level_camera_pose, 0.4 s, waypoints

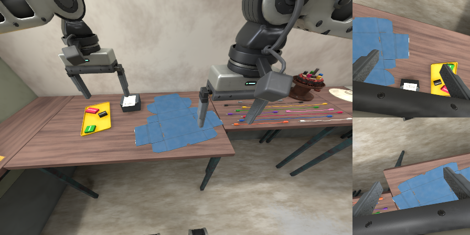R 118 197 200, 0 100 0, -100 0 -9, 110. L -219 200 321, 0 100 0, -100 0 -9, 110. Base. Camera 537, 0 69 72, 100 0 0
R530549300500600500400500491110 L445550330500600500400500491110 B500500500

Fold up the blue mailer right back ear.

R529549301500600500400500491110 L445550331500600500400500491110 B583500500
